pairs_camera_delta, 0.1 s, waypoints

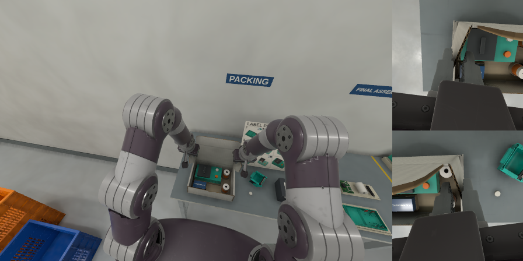R 222 156 748, 3 41 91, 100 4 -5, 16. L -23 126 777, 11 42 90, 95 22 -23, 16. Base. Camera 868, 0 -71 -71

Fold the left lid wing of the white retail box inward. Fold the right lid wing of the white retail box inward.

R: position x=-4 y=-1 z=+1 rotation rx=+0.2 ry=+2.6 rz=+2.2 grip=-1 | L: position x=+5 y=+1 z=-1 rotation rx=+0.1 ry=-2.7 rz=-2.4 grip=-1 | base forward=+0 left=+1 turn_left=+0.0
